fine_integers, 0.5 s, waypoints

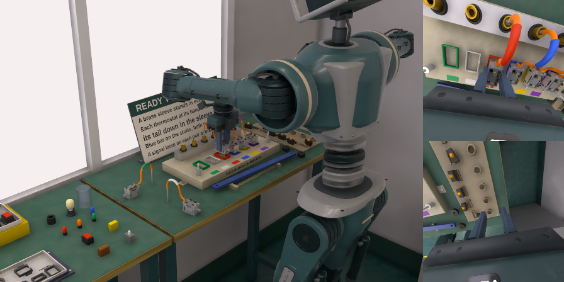R 370 -402 127, 0 -1 -100, 0 -100 1, 31. L 439 3 68, 0 0 -100, 0 -100 0, 24. Base. Camera -692 1211 849, 64 -65 -42, -71 -70 0
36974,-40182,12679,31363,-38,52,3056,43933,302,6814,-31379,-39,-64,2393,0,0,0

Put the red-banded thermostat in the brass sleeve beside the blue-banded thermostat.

36964,-40178,12681,31369,-40,47,3056,43938,296,5545,-31379,-49,-84,1493,-1,0,0
